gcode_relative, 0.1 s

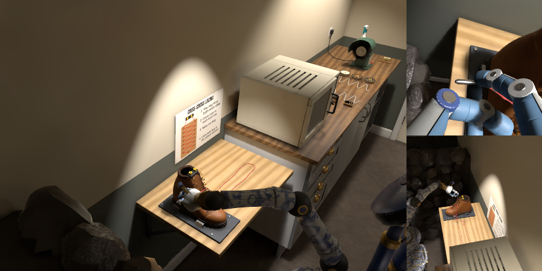R 708 160 976, 76 -28 -59, -40 -91 -7, 16, tips 0 29 101, 8 4 146, -9 5 146. Base. Camera 121 1125 2038, 38 -75 -54, -87 -48 5

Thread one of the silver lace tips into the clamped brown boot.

G91 G1 X-0.4 Y0.2 Z0.0 A-1.3 B1.0 C1.5 S1.0
